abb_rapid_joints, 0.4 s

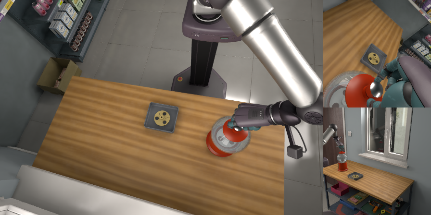R joints -8 52 42 74 123 -96 -35, 553 178 319, 0 0 -100, 1 -100 0, 17, tips 14 25 124, 16 71 125, 6 43 67, -9 40 59, -22 40 53. Torso joints 838. Base. Camera 735 27 939, -31 -20 -93, -23 96 -14
MoveAbsJ [-7.6,52.4,41.7,73.9,122.6,-96.2,-35.0], vmax, fine, tool0;
g_MoveTo 17.3;
Set_thumb [13.7,24.7,123.8];
Set_index [15.7,70.6,125.5];
Set_middle [6.3,43.5,66.9];
Set_ring [-9.5,39.6,58.7];
Set_little [-21.6,39.6,52.9];
Set_torso [838.4];
Set_base [0.0,0.0,0.0];

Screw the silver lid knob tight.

MoveAbsJ [5.2,41.5,49.3,98.4,102.4,-66.0,-67.0], vmax, fine, tool0;
g_MoveTo 25.2;
Set_thumb [14.7,18.7,124.8];
Set_index [14.8,74.5,125.5];
Set_middle [6.3,43.3,73.7];
Set_ring [-9.5,39.5,63.0];
Set_little [-20.7,38.6,58.1];
